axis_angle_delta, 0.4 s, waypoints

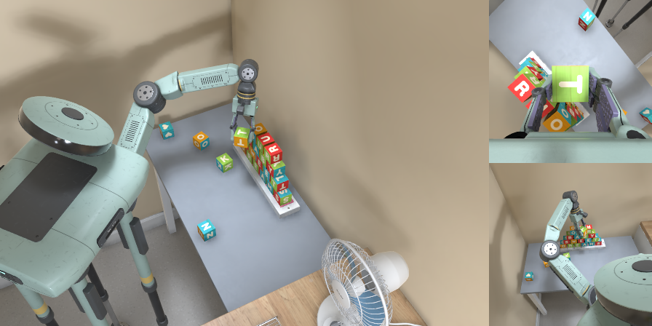R 622 -291 294, -37 -5 -93, -14 99 0, 50. Camera -559 -819 1620, 60 27 -75, 39 -92 -1

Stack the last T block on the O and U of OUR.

position: 7.7 -3.3 0.5; rotation: -0.01 -0.01 1.00 34.7; gripper: 4.2
